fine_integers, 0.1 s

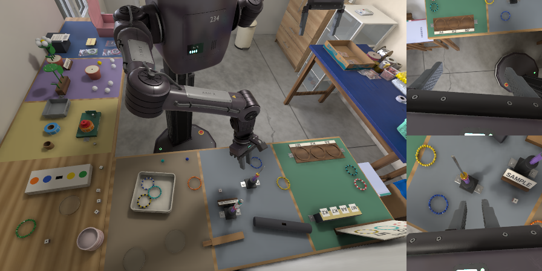R 524 9 125, 40 8 -91, 19 -98 0, 26. L 284 422 456, 41 -14 -90, -48 -88 -8, 110. Base. Camera 705 -348 794, -46 33 -82, 48 87 8
52401,867,12509,-30219,-2895,-6399,2602,28448,42167,45583,29310,-7745,6824,11000,0,0,0

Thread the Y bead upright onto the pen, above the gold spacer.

48859,-3390,12353,-30370,-2245,-6418,2602,28431,42150,45608,29327,-7750,6835,11000,1,6,1
